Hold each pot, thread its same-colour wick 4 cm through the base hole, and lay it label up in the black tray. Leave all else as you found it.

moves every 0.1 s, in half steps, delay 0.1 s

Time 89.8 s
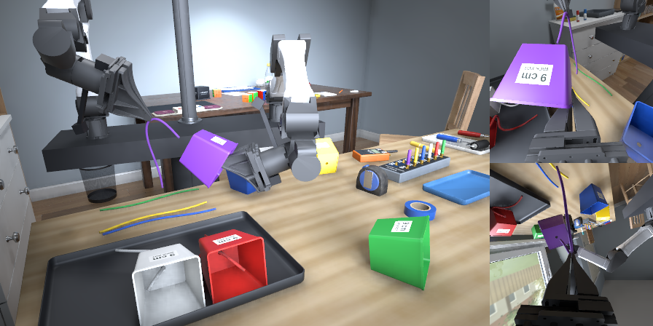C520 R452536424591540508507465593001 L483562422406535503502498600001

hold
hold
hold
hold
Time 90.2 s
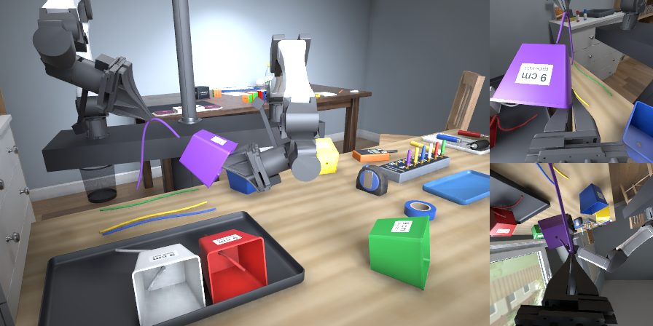C520 R452536424591540508507465593001 L483562422406535503502498600001

hold
hold
hold
hold
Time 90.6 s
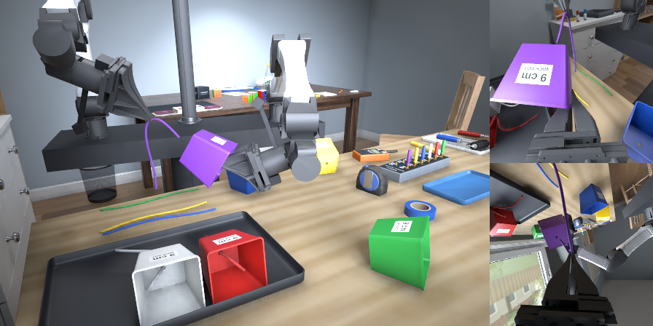C520 R452536424591540508507465593001 L483562422406535503502498600001

hold
hold
hold
hold
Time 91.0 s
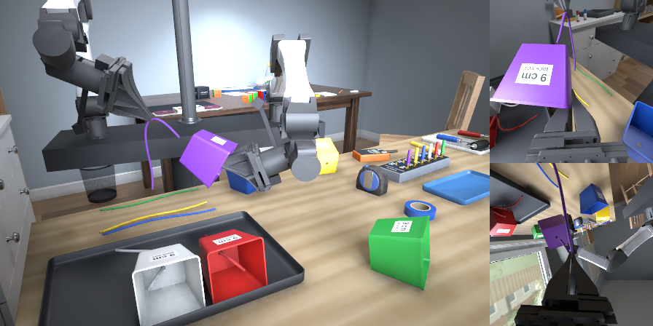C520 R452536424591540508507465593001 L483562422406535503502498600001

hold
hold
hold
hold
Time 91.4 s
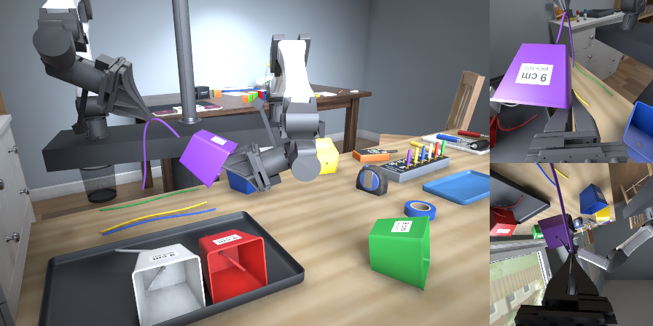C520 R452536424591540508507465593001 L483562422406535503502498600001

hold
hold
hold
R508498494
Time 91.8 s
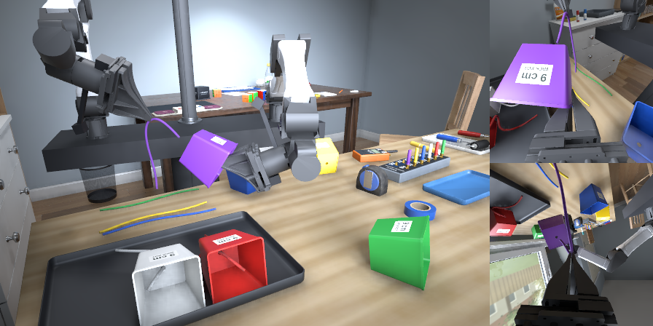C520 R452536424591540508507465593001 L483562422406535503502498600001

R516502484
R518508476500500500500
R520512474
R518512476
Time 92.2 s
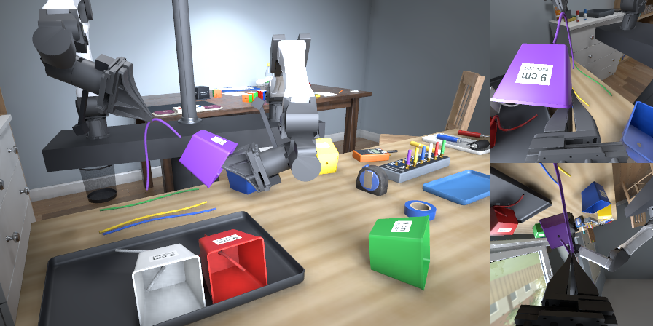C520 R454536422591540508507465593001 L483562422406535503502498600001

R516508480
R512508484498502502500
R510508488
hold
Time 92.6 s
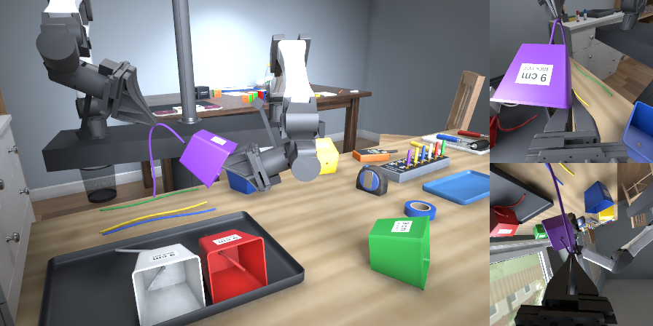C520 R456538419591540508507464593001 L483562422406535503502498600001

hold
hold
hold
hold
